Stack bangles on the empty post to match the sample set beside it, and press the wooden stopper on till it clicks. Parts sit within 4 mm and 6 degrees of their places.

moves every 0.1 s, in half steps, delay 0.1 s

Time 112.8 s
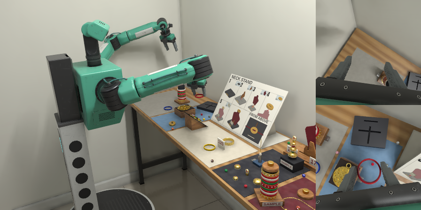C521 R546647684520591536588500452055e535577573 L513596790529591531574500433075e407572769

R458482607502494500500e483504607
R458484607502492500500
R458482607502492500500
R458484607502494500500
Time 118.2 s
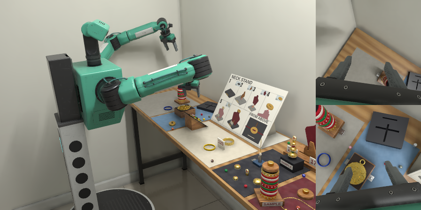C521 R539650678516590540593500462076e536579562 L513596790529591531574500433075e407572769

R536504386e493506397
R536504386
R537506388
R537508390
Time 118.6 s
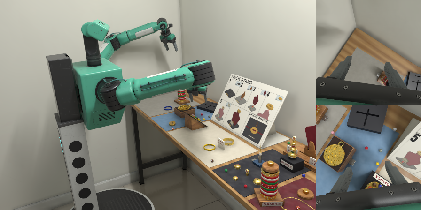C521 R547651654516590540593500462076e533581539 L513596790529591531574500433075e407572769

R537510388e472516404
R537510388
R539510392
R539514392
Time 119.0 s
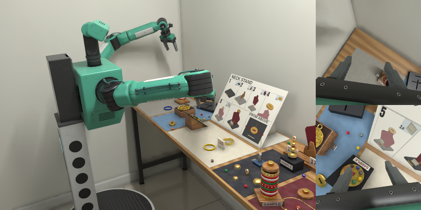C521 R555653631516590540593500462076e526585518 L514596790529591531574500433075e407572769

R538518392
R537520390e458526430
R538524392e458524436
R538528394e457520441
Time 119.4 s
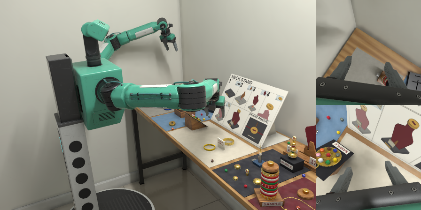C521 R563657609516590540593500462076e517591501 L514596790529591531574500433075e407572769

R535536399
R535544407
R525548432
R515544459
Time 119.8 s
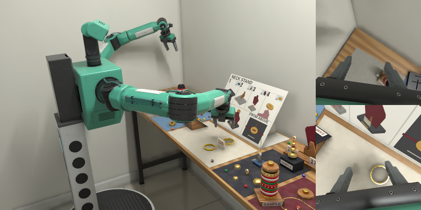C521 R571666589516590540593501462076e509596492 L514596789529591531574500433075e407572769

R504526485
R499508496
hold
hold
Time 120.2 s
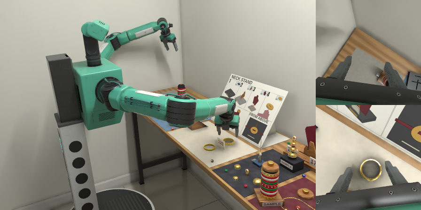C521 R572671585516590540593500462076e509597492 L514596790529591531574500433075e407572769

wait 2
R499498502
hold
R499498502
hold
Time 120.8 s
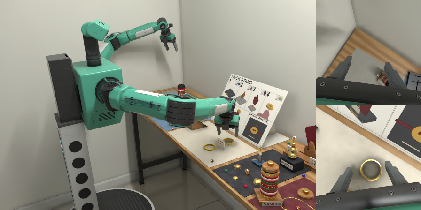C521 R572671586516590540593500462076e509597492 L514596790529591531574500433075e407572769

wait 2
R498508499
R499518496
R501526496
R501528496
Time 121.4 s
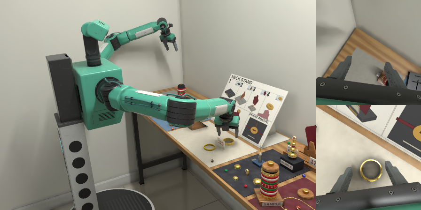C521 R573673586516590540593500462076e510598493 L514596790529591531574500433075e407572769

R500526498
R498520499
R498514500
R498508500
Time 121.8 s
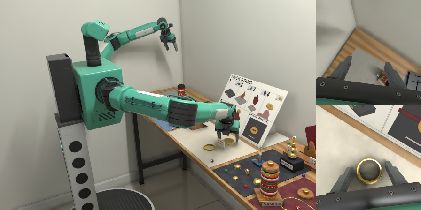C521 R573679585516590540593500462076e510599493 L514596790529591531574500433075e407572769

hold
hold
R498498499500500500479
hold
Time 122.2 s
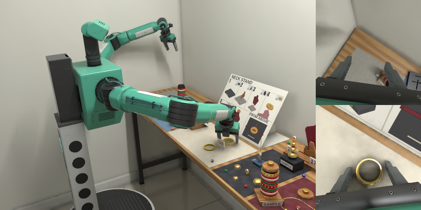C521 R573680585516590540593500462076e511599493 L514596790529591531574500433075e407572769

hold
hold
R498494500
R496470501500500500497
